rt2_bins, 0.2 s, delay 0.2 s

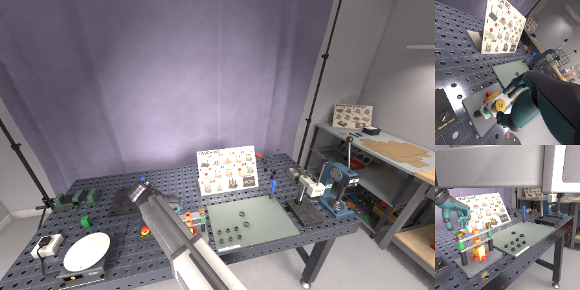R 653 305 1036, -6 -4 -100, 51 -86 0, 39, tips 15 20 122, 24 74 123, 6 75 123, -9 31 78, -18 32 70. Base. Camera 44 162 1720, 88 -11 -47, -12 -99 0

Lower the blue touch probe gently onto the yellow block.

0 132 118 132 128 128 128 148 128 128 128 128 128 128 128 128 128 128 128 128 128 128 128 128 128 128
